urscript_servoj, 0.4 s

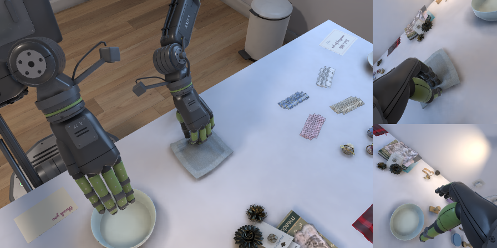R joints 91 10 -75 83 -126 92 -112, 561 28 979, 0 0 -100, 100 0 0, 96, tips 15 -12 123, 21 106 124, 4 106 125, -13 107 122, -28 104 102. L joints 68 68 -91 117 39 -54 64, 464 285 766, 0 1 -100, -100 4 0, 6, tips 15 -35 124, 21 -55 124, 4 -57 124, -12 -58 122, -28 -60 109. Torso joints 335. Camera 873 -40 1484, -49 38 -78, 61 79 -1
servoj([1.5810, 0.1726, -1.3160, 1.4571, -2.2059, 1.6088, -1.9514]) # right
rq_move(0) # right
set_thumb([0.015, -0.012, 0.123]) # right
set_index([0.021, 0.106, 0.124]) # right
set_middle([0.004, 0.106, 0.125]) # right
set_ring([-0.013, 0.107, 0.122]) # right
set_little([-0.028, 0.104, 0.102]) # right
servoj([1.1874, 1.1952, -1.5799, 2.0384, 0.6752, -0.9432, 1.1098]) # left
rq_move(238) # left
set_thumb([0.015, -0.035, 0.124]) # left
set_index([0.021, -0.055, 0.124]) # left
set_middle([0.004, -0.057, 0.124]) # left
set_ring([-0.012, -0.058, 0.122]) # left
set_little([-0.028, -0.060, 0.109]) # left
set_torso([0.335])

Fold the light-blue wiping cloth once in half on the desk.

servoj([1.5811, 0.1720, -1.3160, 1.4560, -2.2057, 1.6085, -1.9521]) # right
servoj([1.1849, 1.1866, -1.5806, 2.0272, 0.6745, -0.9410, 1.1089]) # left
rq_move(255) # left
set_thumb([0.016, -0.053, 0.118]) # left
set_index([0.021, -0.048, 0.122]) # left
set_middle([0.004, -0.053, 0.123]) # left
set_ring([-0.012, -0.052, 0.122]) # left
set_little([-0.028, -0.054, 0.109]) # left
